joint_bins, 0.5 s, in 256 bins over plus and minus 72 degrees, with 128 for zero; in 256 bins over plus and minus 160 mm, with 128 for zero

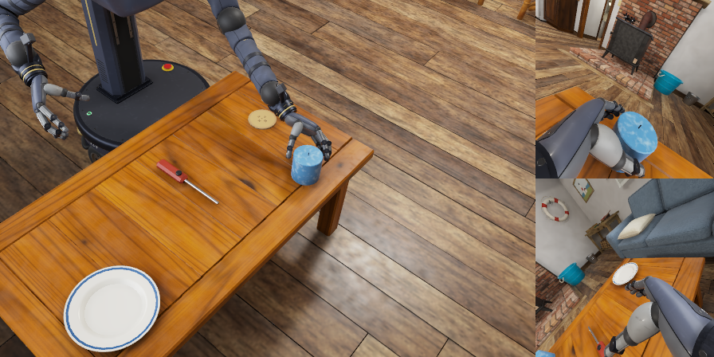R joints -56 14 51 140 58 -31 71, 312 -434 233, 81 44 -39, 43 -90 -12, 96, tips 15 -12 123, 21 106 124, 4 106 125, -13 107 122, -28 104 102. L joints 38 -5 -29 44 -33 -20 124, 760 -1 67, 58 -67 -47, -76 -65 0, 96, tips 15 9 124, 21 -103 125, 4 -104 125, -12 -105 122, -28 -103 103. Torso joints 381. Camera 1293 -895 1124, -40 53 -75, 76 64 5

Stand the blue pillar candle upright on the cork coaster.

128 128 128 128 128 128 128 255 128 128 128 128 128 128 128 128 128 128 128 128 128 128 128 135 122 130 110 106 134 149 218 128 126 128 128 133 129 128 135 128 128 135 128 128 136 131 127
